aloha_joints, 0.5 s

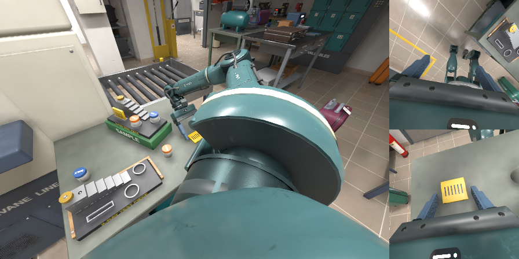R joints 96 78 -127 79 -65 102 22, 259 -491 16, -63 31 -71, 44 90 0, 77. L joints 131 50 -95 123 -53 98 -105, 307 173 296, 0 0 -100, 0 -100 0, 110. Torso joints 358. Base. Head -65 43. Camera 64 -75 471, 30 -66 -69, -91 -42 0
[2.290, 0.875, -1.662, 2.154, -0.932, 1.702, -1.839, 1.00, 1.677, 1.365, -2.208, 1.385, -1.135, 1.777, 0.379, 0.70, 0.358, 0.000, 0.000, 0.000, -1.140, 0.757]

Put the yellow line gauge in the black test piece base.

[2.290, 0.875, -1.662, 2.154, -0.932, 1.702, -1.839, 1.00, 1.676, 1.364, -2.208, 1.384, -1.134, 1.777, 0.378, 0.46, 0.358, 0.000, 0.000, 0.000, -1.139, 0.757]
